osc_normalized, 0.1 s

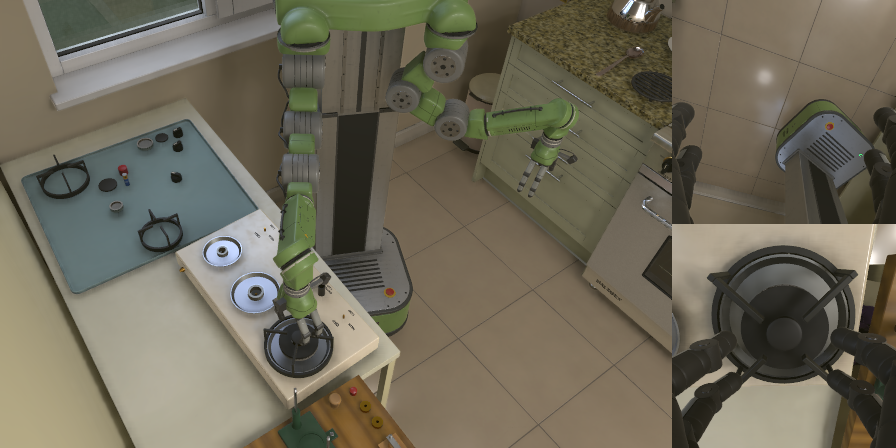R 675 -304 973, 1 0 -100, 88 47 1, 68, tips 18 -42 146, 18 42 147, -18 42 147, -18 -42 146. L 228 516 910, -1 0 -100, 66 -75 0, 126, tips 18 74 147, 18 -74 147, -18 -74 147, -18 74 147. Base. Camera 1455 -396 2235, -64 14 -75, 18 98 3

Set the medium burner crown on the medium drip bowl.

[0.003, 0.007, 0.000, 0.000, 0.000, 0.000, -0.08, 0.000, 0.000, 0.000, 0.000, 0.000, 0.000, 0.000, 0.000, 0.000, 0.000, 0.000, 0.000, 0.003, 0.007, -0.005, 0.000, 0.000, 0.000, -1.00, 0.000, 0.000, 0.000, 0.000, 0.000, 0.000, 0.000, 0.000, 0.000, 0.000, 0.000, 0.000, -0.016, -0.015, -0.014]
